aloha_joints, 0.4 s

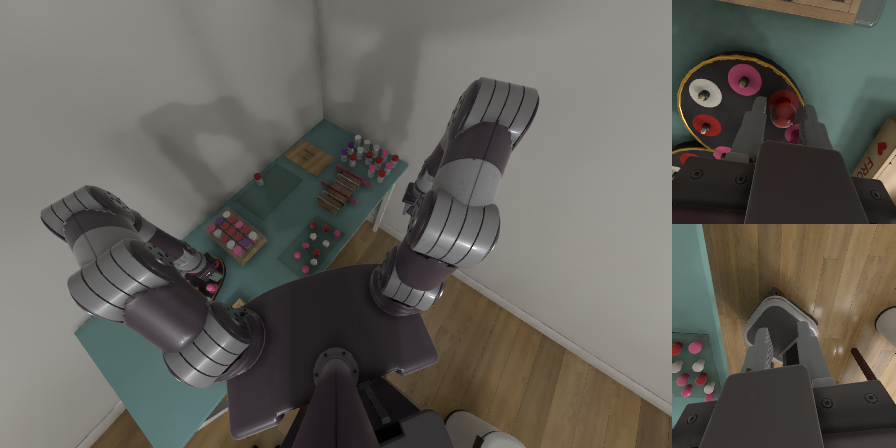R joints 40 11 44 104 0 20 0, 297 -386 204, 0 0 -100, -65 -76 0, 28. L joints 30 51 31 97 -3 1 -84, 345 355 46, 0 0 -100, -84 -55 -1, 36. Torso joints 809. Base. Head -17 63. Camera 3 -18 884, 43 -13 -89, -30 -95 0
[0.528, 0.890, 0.538, 1.689, -0.052, 0.018, -1.467, 0.39, 0.696, 0.197, 0.771, 1.819, -0.001, 0.357, 0.006, 0.30, 0.809, 0.000, 0.000, 0.000, -0.302, 1.101]

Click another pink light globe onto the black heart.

[0.445, 0.708, 0.524, 1.858, 0.027, 0.050, -1.395, 0.43, 0.696, 0.198, 0.770, 1.818, -0.001, 0.358, 0.006, 0.30, 0.809, 0.000, 0.000, 0.000, -0.302, 1.101]
